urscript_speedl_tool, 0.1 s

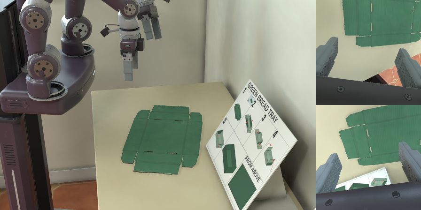R -99 666 1556, 0 100 0, 13 0 99, 94. L -25 668 1916, 21 90 -38, -31 -31 -90, 94. Base. Camera 980, -1 46 89, 100 1 0

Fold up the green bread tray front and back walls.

speedl(in_tool([-0.001, -0.002, 0.007, 0.00, 0.00, 0.00]), a=5) # right
rq_move(0) # right
speedl(in_tool([-0.003, -0.001, 0.010, 0.00, 0.00, 0.00]), a=5) # left
rq_move(0) # left
set_base([0.000, 0.000, 0.00])
